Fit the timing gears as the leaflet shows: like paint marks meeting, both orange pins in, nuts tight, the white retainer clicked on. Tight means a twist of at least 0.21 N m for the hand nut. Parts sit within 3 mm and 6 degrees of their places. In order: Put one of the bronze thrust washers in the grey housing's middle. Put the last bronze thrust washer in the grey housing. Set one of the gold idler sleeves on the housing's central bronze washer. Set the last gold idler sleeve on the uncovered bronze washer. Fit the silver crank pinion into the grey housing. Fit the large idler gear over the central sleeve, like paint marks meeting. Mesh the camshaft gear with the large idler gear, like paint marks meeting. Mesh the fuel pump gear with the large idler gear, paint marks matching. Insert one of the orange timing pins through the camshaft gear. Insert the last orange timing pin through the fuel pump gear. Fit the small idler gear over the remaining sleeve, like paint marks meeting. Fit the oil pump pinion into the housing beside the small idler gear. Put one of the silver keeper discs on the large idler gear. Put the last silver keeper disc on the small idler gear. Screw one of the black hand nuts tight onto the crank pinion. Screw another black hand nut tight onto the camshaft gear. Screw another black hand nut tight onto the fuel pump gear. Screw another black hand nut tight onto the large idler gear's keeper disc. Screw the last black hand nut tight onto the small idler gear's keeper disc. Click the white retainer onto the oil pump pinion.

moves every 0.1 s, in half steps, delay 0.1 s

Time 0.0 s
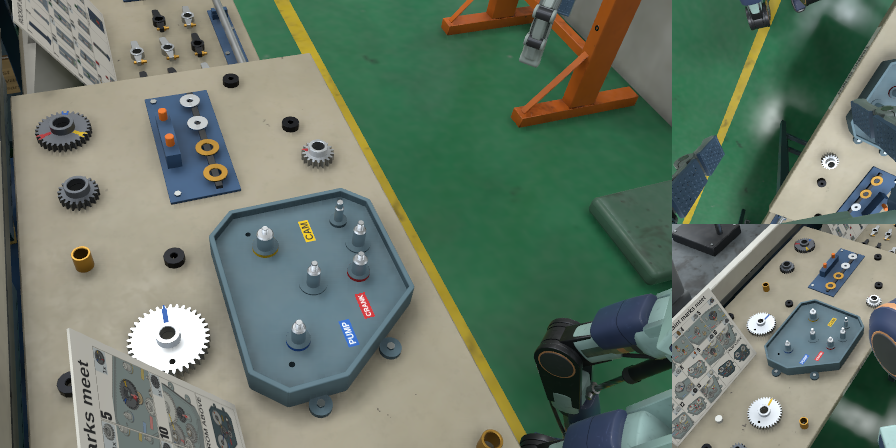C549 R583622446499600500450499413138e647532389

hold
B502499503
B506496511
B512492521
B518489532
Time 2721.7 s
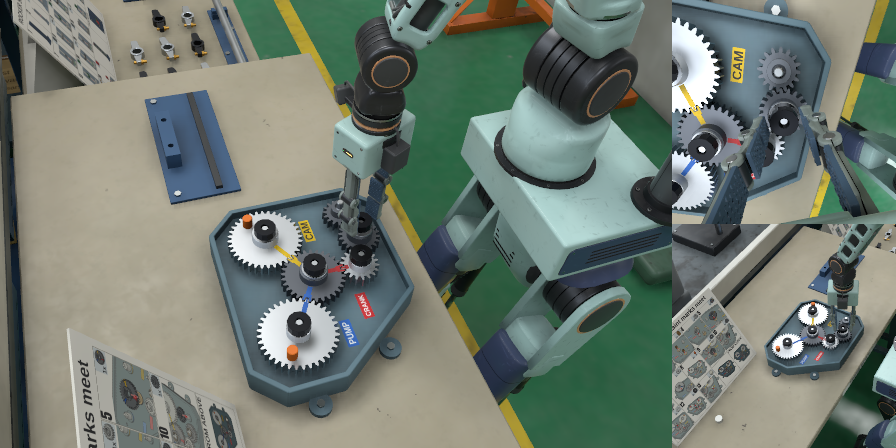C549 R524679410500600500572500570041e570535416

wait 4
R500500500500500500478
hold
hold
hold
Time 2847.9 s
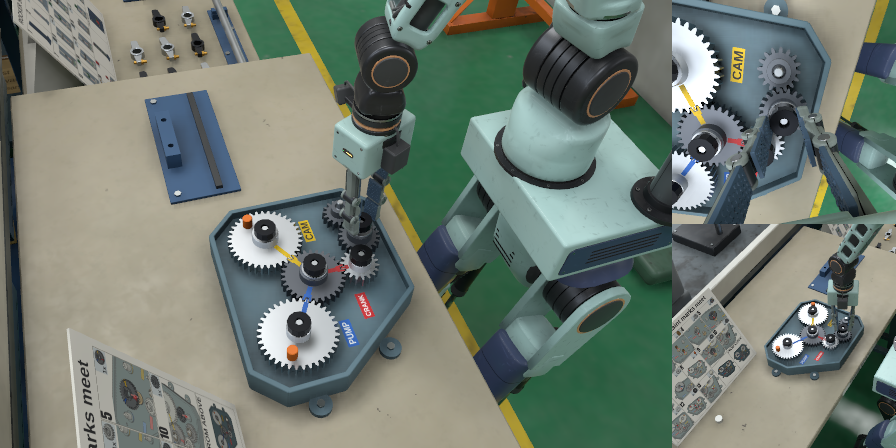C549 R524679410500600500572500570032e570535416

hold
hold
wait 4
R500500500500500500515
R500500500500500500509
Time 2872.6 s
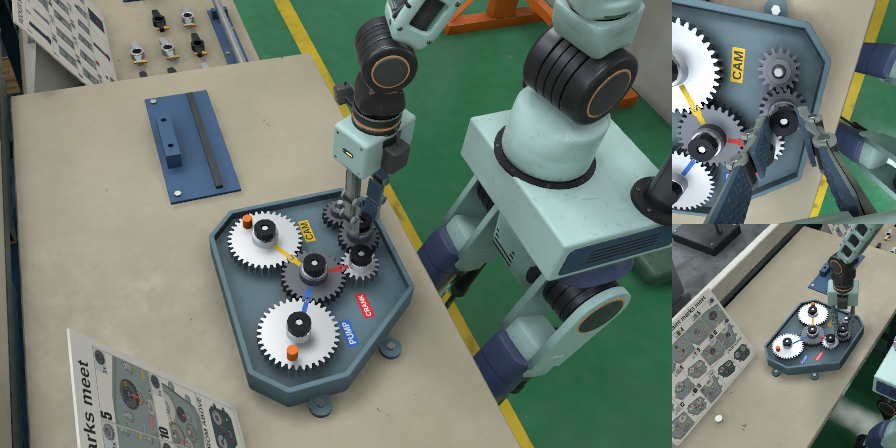C549 R524679410500600500572500570032e570535416

hold
hold
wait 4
R500500500500500500515
R500500500500500500509
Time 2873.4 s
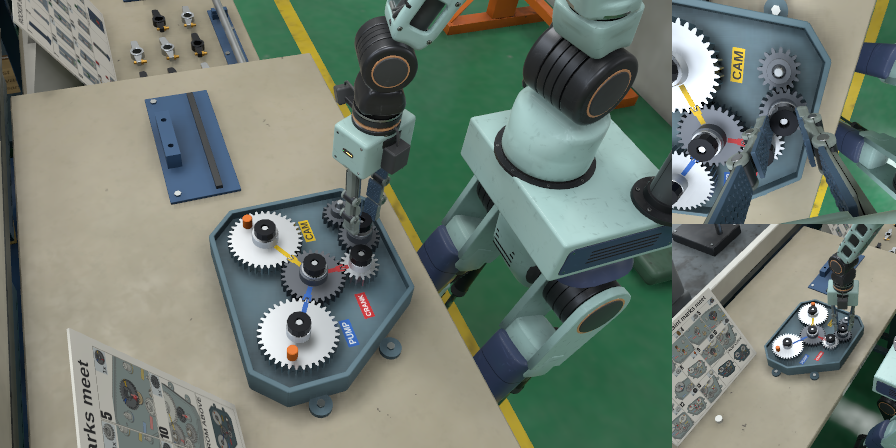C549 R524679410500600500572500570031e570535416

hold
hold
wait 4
R500500500500500500478
hold
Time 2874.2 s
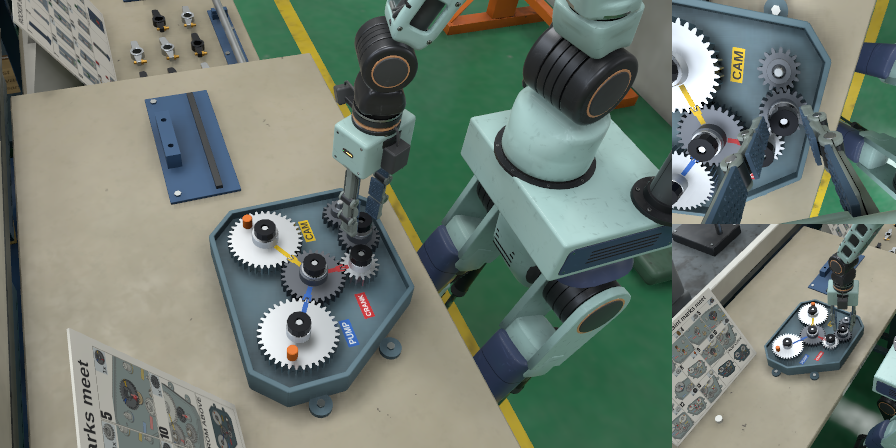C549 R524679410500600500572500570041e570535416

hold
hold
hold
hold
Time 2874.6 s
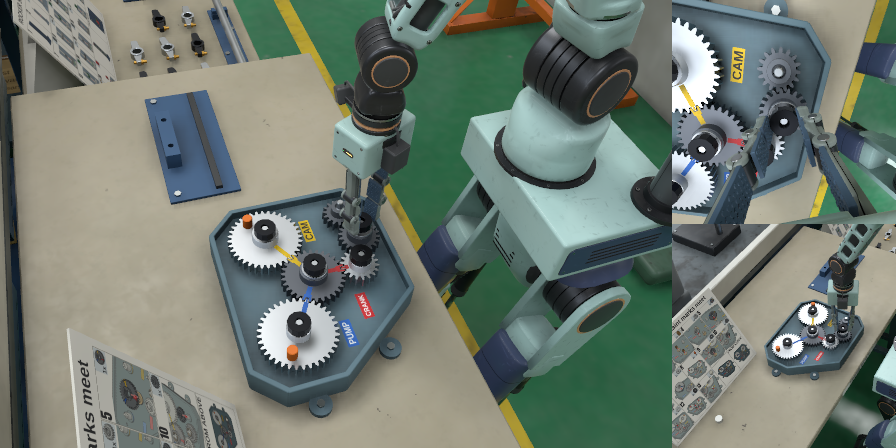C549 R524679410500600500572500570032e570535416

hold
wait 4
R500500500500500500514
R500500500500500500509
hold
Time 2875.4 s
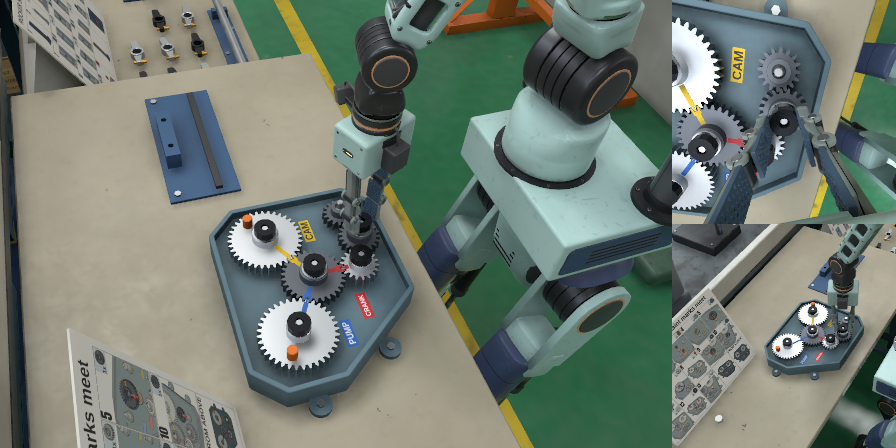C549 R524679410500600500572500570033e570535416

hold
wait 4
R500500500500500500478
hold
hold
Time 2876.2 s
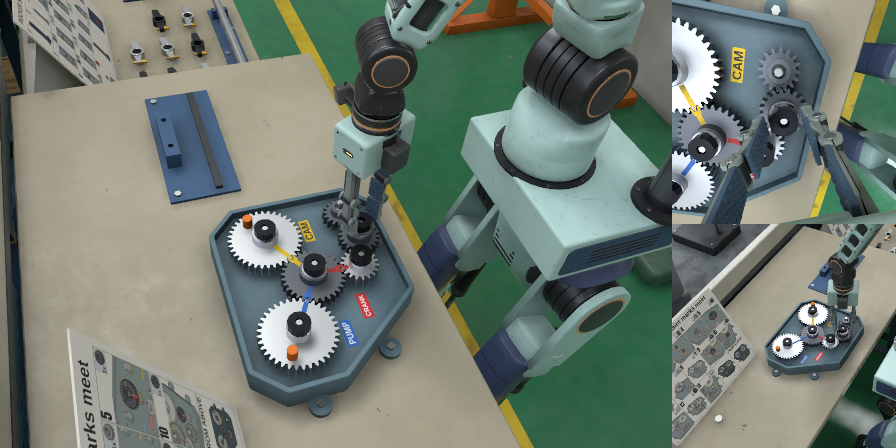C549 R524679410500600500572500570040e570535416

hold
hold
hold
hold
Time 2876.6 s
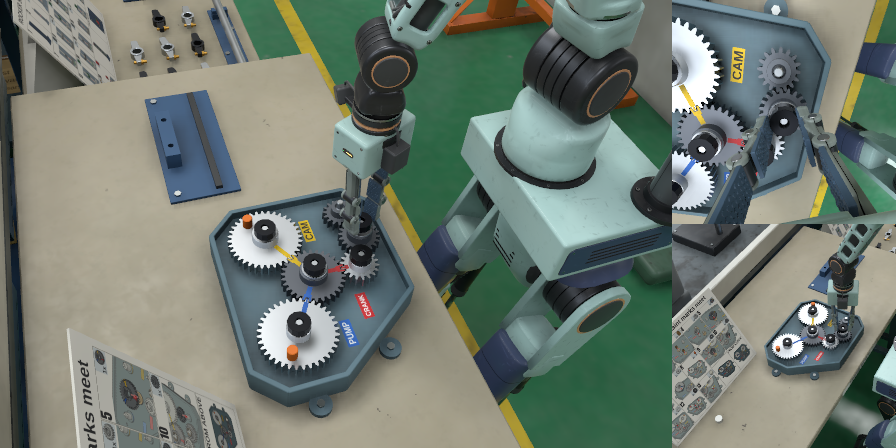C549 R524679410500600500572500570031e570535416

hold
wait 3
R500500500500500500514
R500500500500500500509
hold
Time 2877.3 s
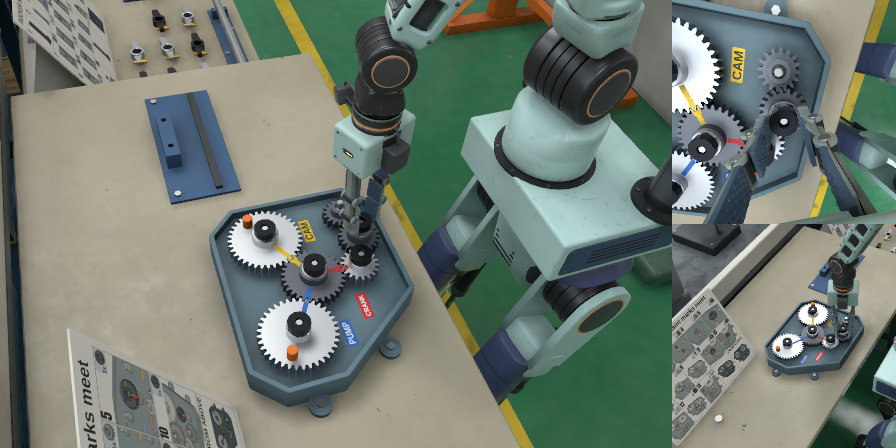C549 R524679410500600500572500570037e570535416

hold
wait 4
R500500500500500500478
hold
hold
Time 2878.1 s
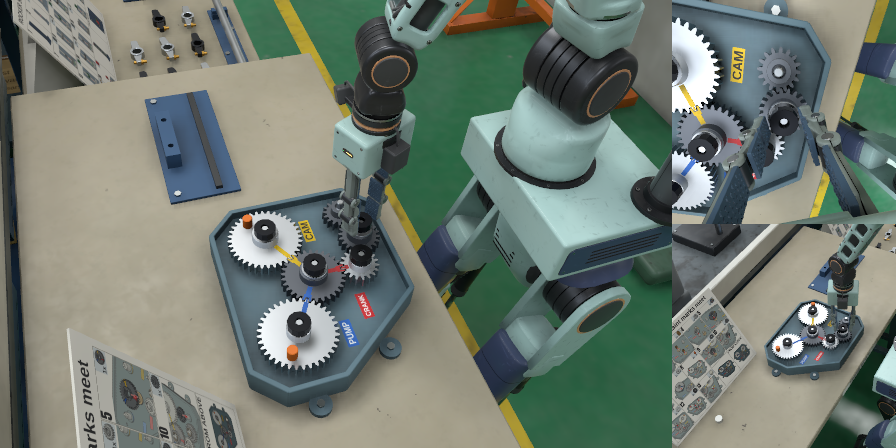C549 R524679410500600500572500570033e570535416

hold
hold
hold
hold
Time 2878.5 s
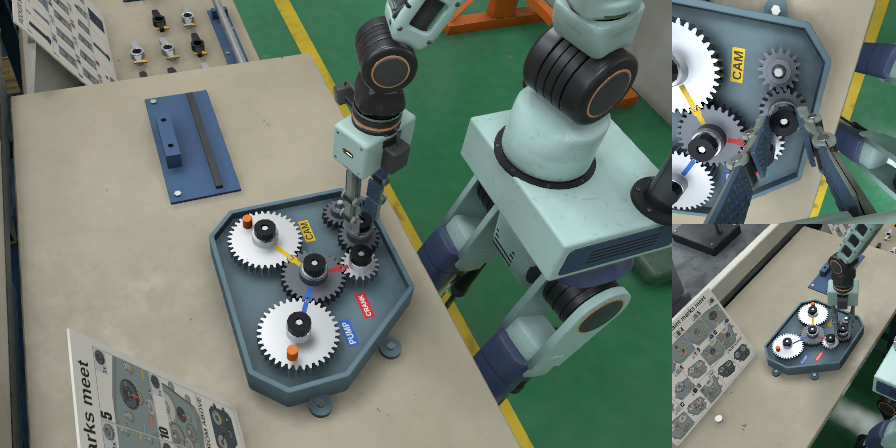C549 R524679410500600500572500570031e570535416

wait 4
R500500500500500500514
R500500500500500500509
hold
hold
hold
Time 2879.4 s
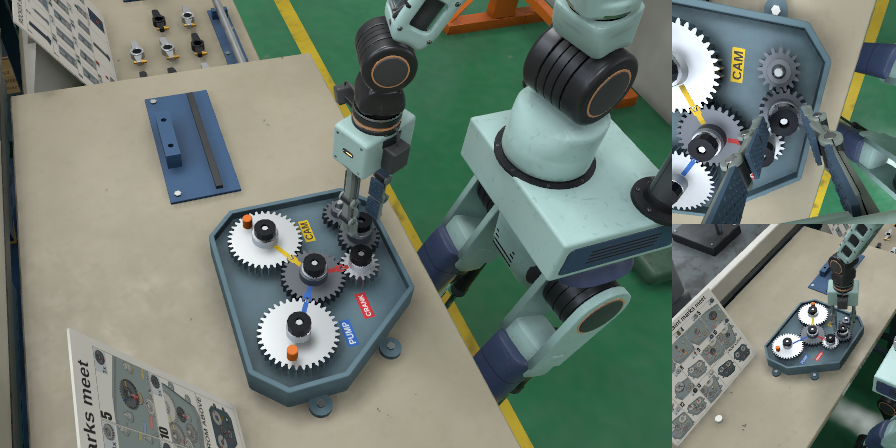C549 R524679410500600500572500570040e570535416

hold
hold
hold
R500500500500500500478
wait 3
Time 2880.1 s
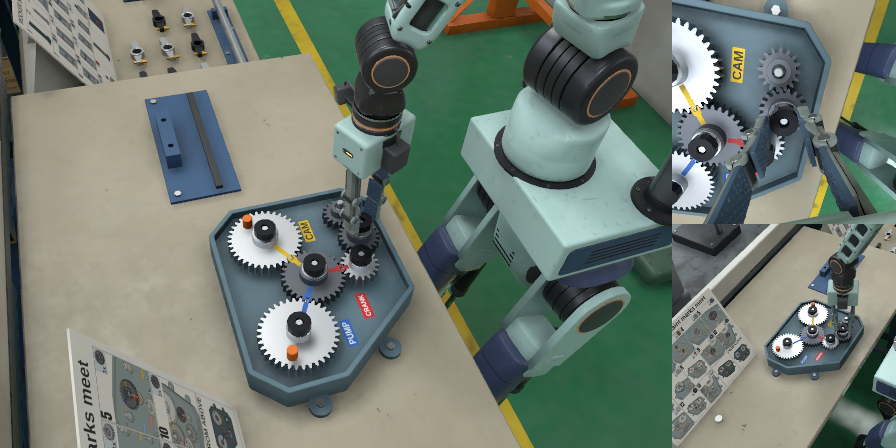C549 R524679410500600500572500570032e570535416

hold
hold
hold
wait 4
R500500500500500500514
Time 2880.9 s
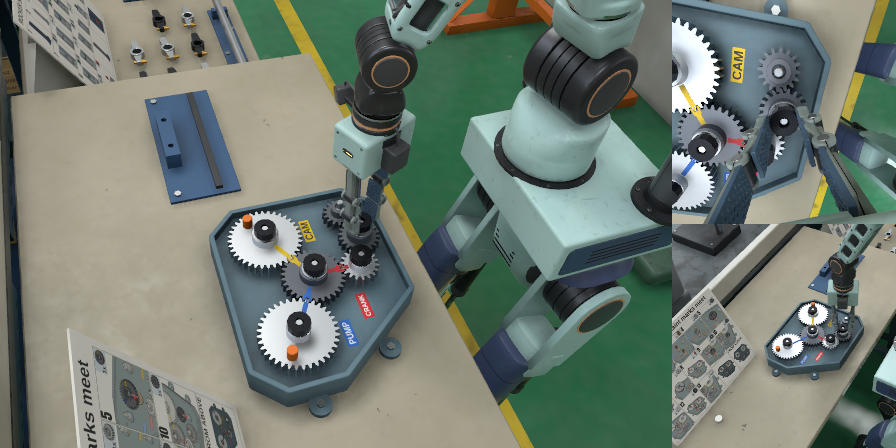C549 R524679410500600500572500570031e570535416

R500500500500500500509
hold
hold
hold
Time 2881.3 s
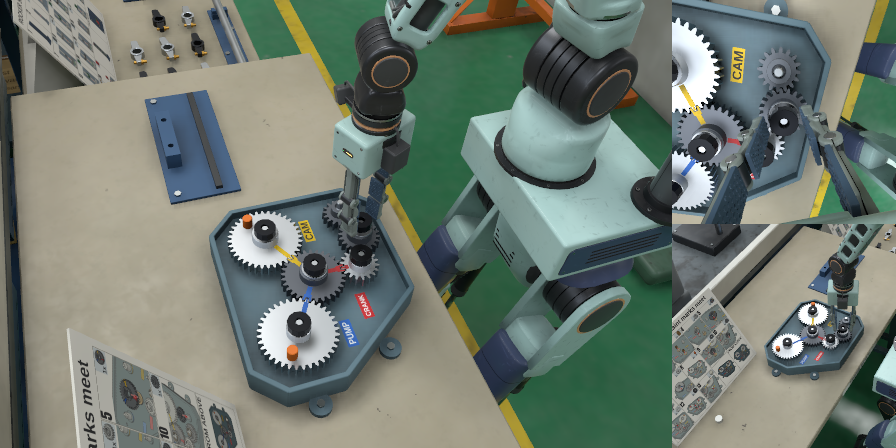C549 R524679410500600500572500570041e570535416

hold
hold
hold
R500500500500500500478
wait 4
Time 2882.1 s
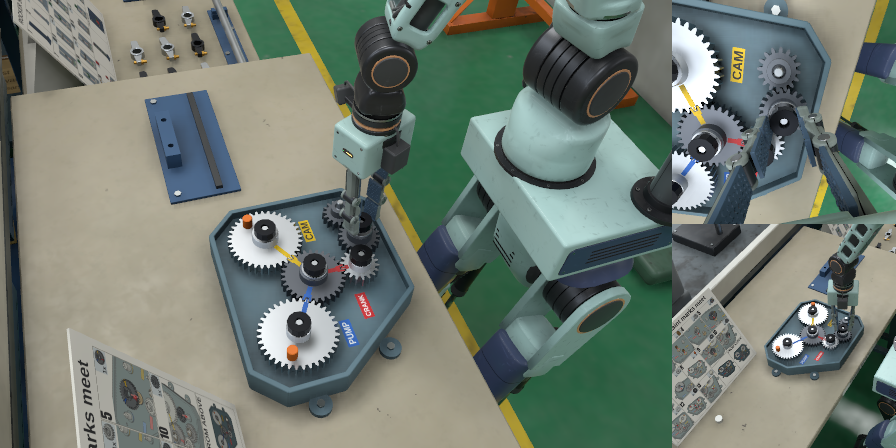C549 R524679410500600500572500570032e570535416

hold
hold
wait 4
R500500500500500500515
R500500500500500500509
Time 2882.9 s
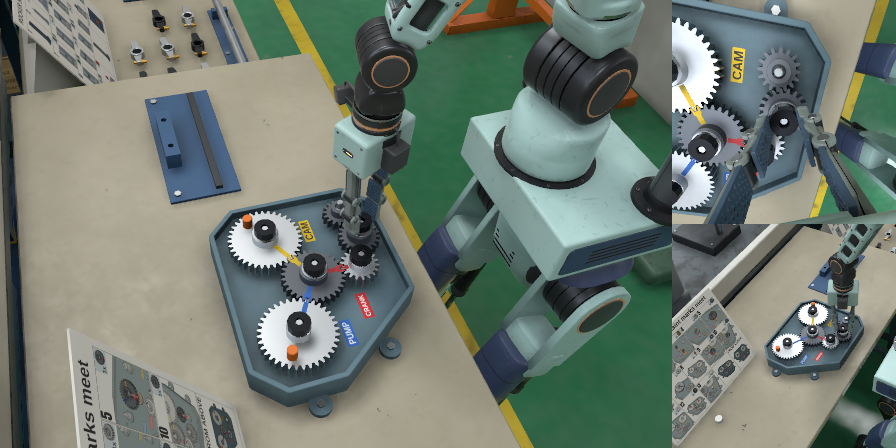C549 R524679410500600500572500570031e570535416

hold
hold
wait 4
R500500500500500500478
hold
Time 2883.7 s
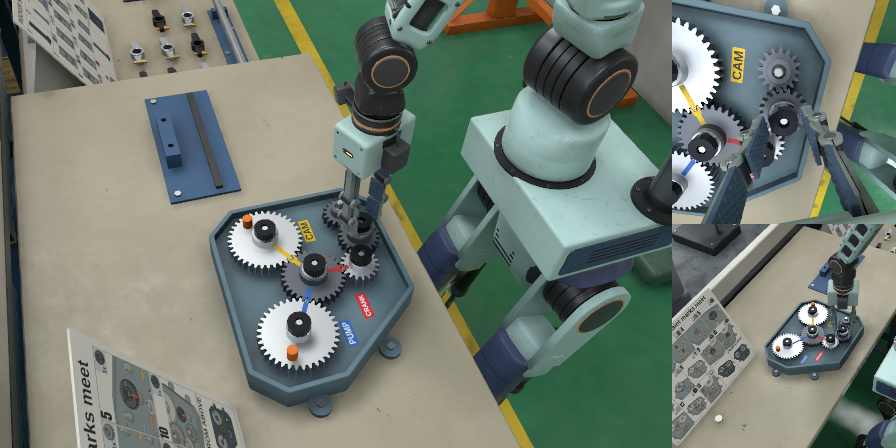C549 R524679410500600500572500570040e570535416

hold
hold
hold
hold
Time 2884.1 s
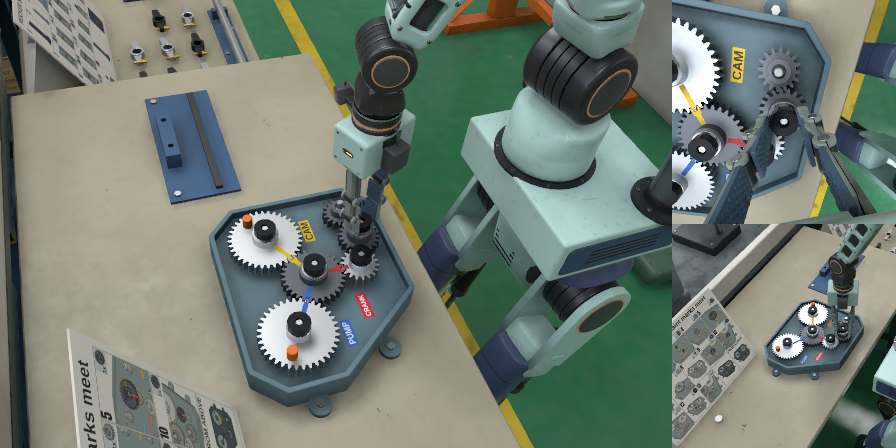C549 R524679410500600500572500570031e570535416

hold
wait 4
R500500500500500500515
R500500500500500500509
hold
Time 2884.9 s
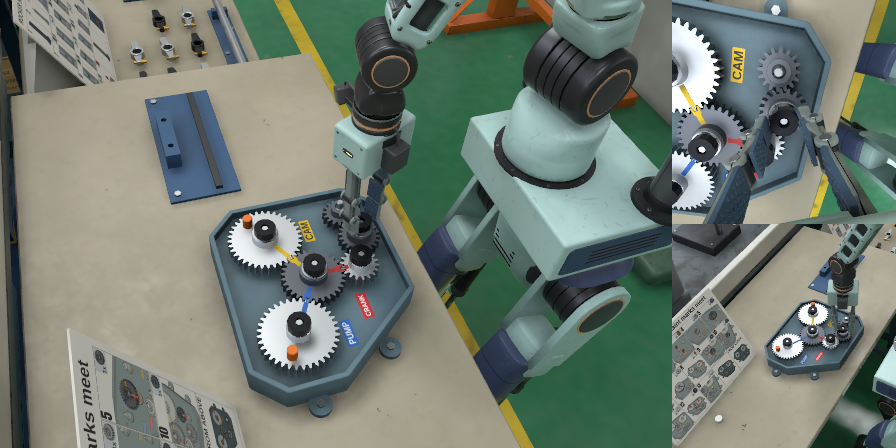C549 R524679410500600500572500570039e570535416

hold
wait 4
R500500500500500500478
hold
hold
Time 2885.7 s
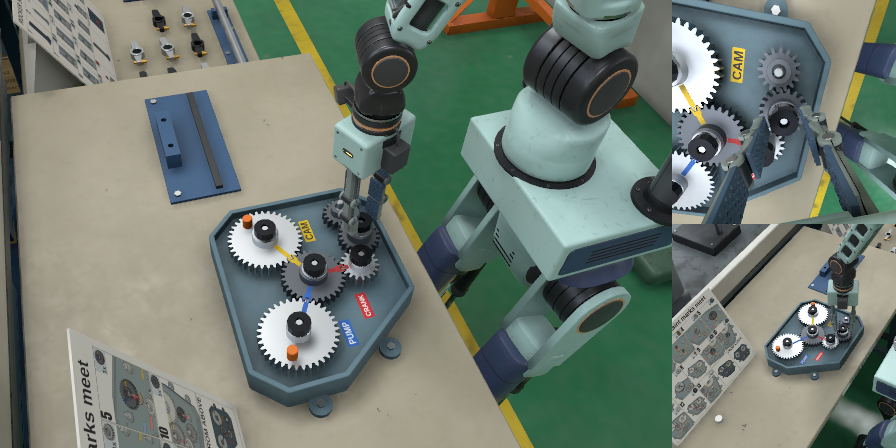C549 R524679410500600500572500570035e570535416

hold
hold
hold
hold
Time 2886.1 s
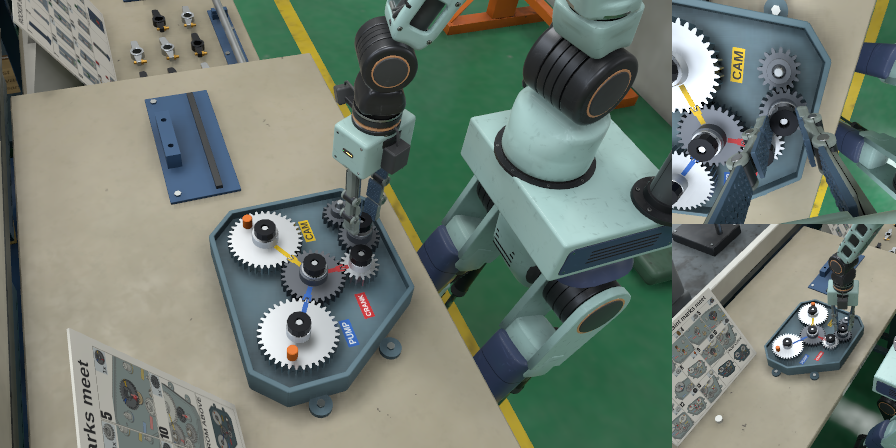C549 R524679410500600500572500570031e570535416

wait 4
R500500500500500500514
R500500500500500500509
hold
hold
hold
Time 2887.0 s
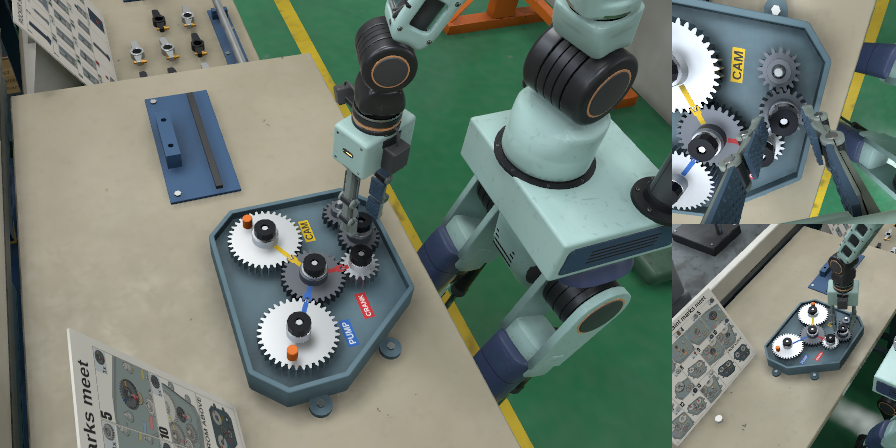C549 R524679410500600500572500570046e570535416

hold
hold
hold
R500500500500500500478
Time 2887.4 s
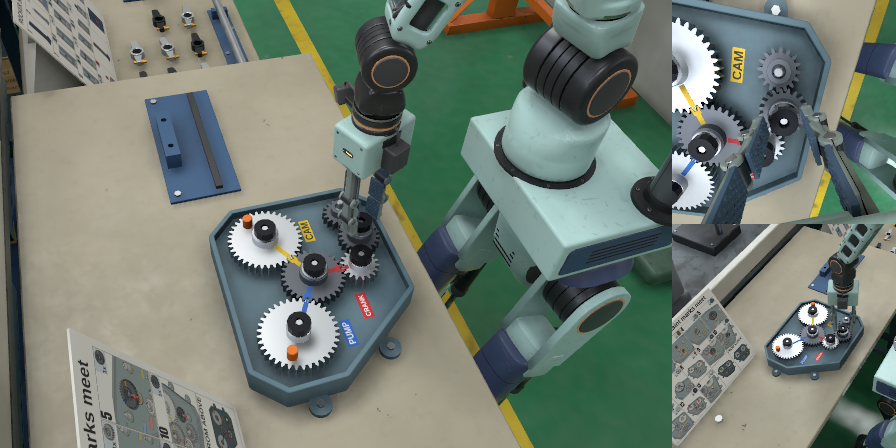C549 R524679410500600500572500570040e570535416

hold
hold
hold
hold
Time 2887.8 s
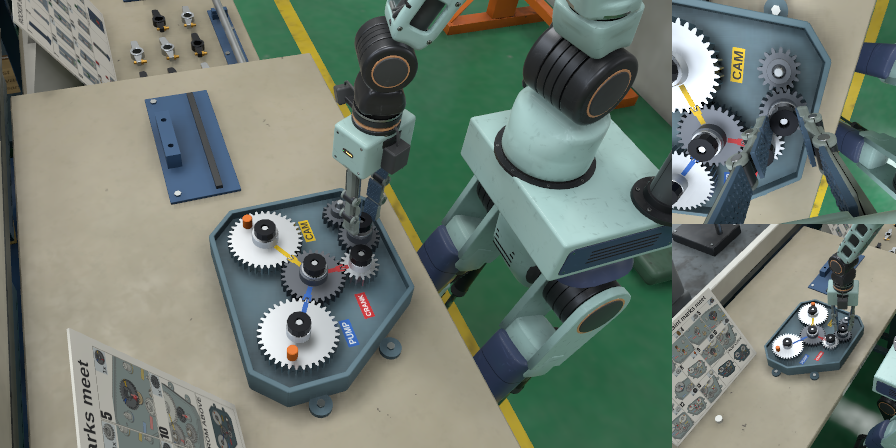C549 R524679410500600500572500570032e570535416

hold
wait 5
R500500500500500500515
R500500500500500500509
hold
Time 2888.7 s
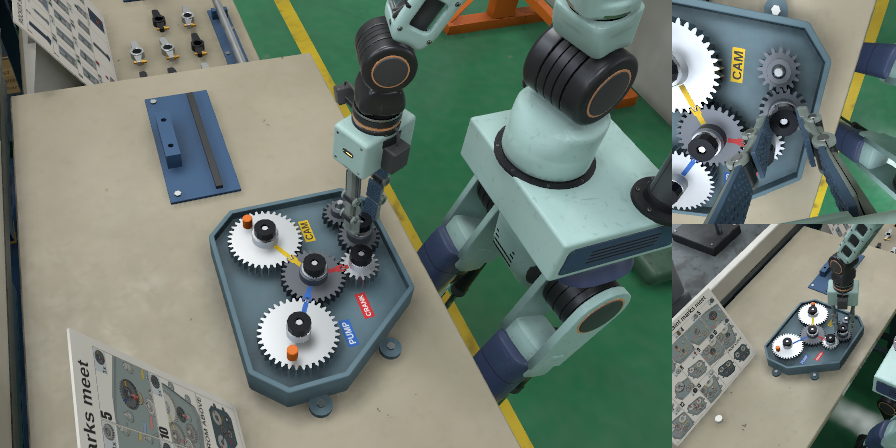C549 R524679410500600500572500570032e570535416

hold
hold
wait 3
R500500500500500500478
hold
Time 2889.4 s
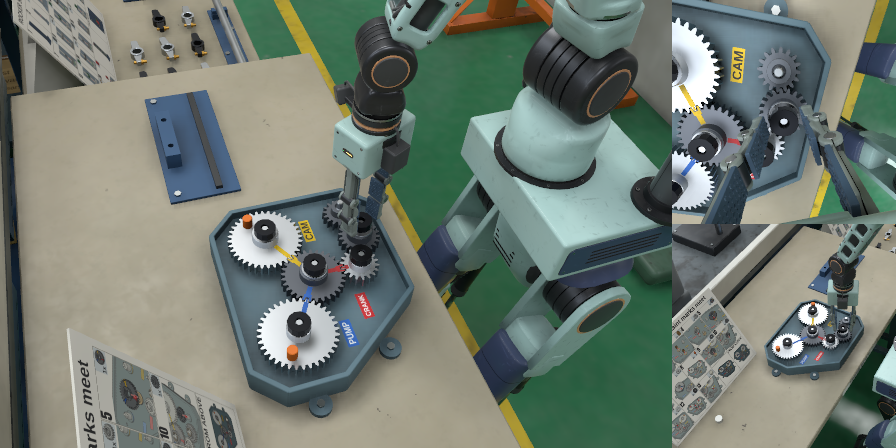C549 R524679410500600500572500570041e570535416

hold
hold
hold
hold
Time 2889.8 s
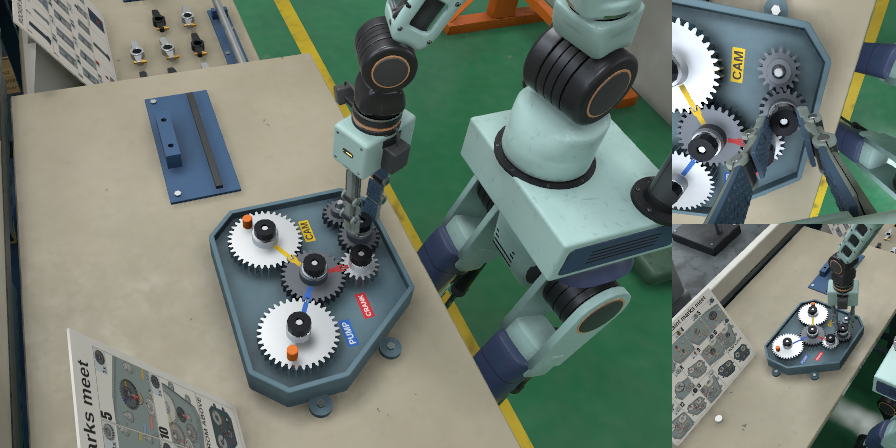C549 R524679410500600500572500570032e570535416

hold
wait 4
R500500500500500500514
R500500500500500500509
hold
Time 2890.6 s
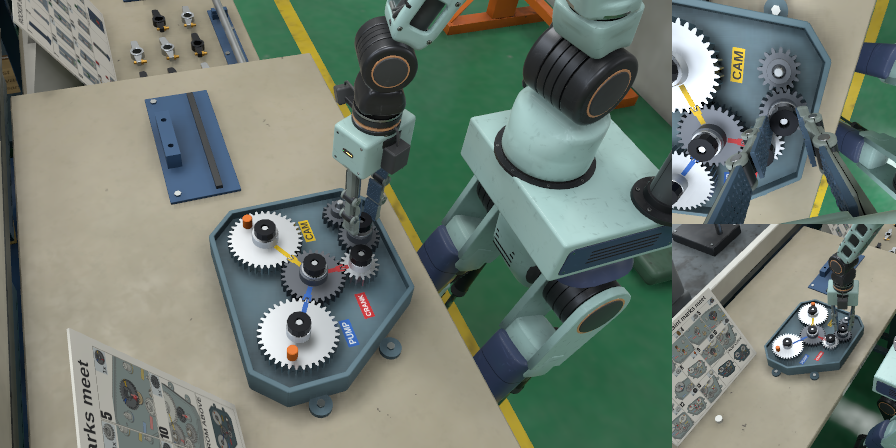C549 R524679410500600500572500570036e570535416

hold
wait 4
R500500500500500500478
hold
hold
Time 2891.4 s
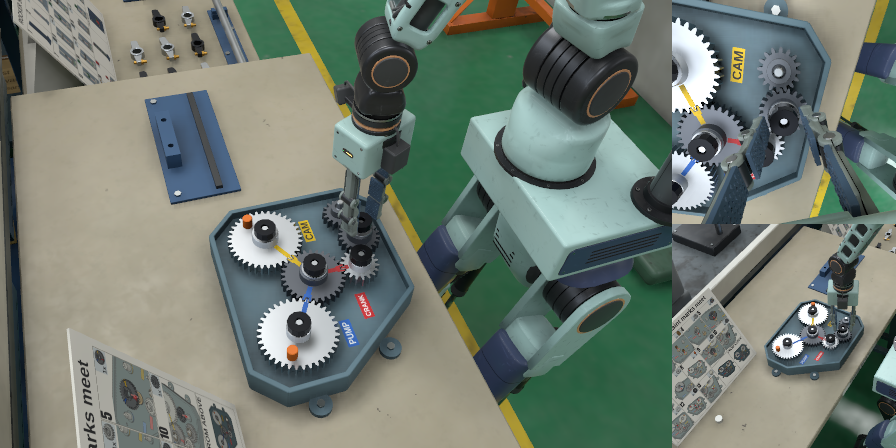C549 R524679410500600500572500570036e570535416

hold
hold
hold
hold
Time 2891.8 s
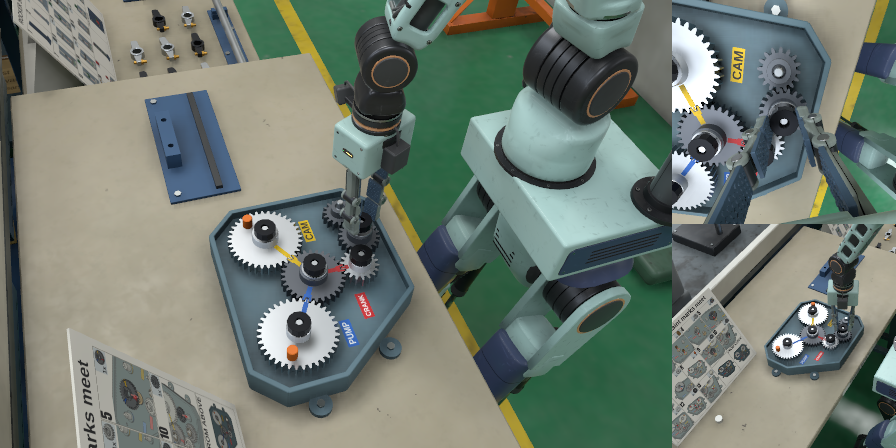C549 R524679410500600500572500570031e570535416

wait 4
R500500500500500500515
R500500500500500500509
hold
hold
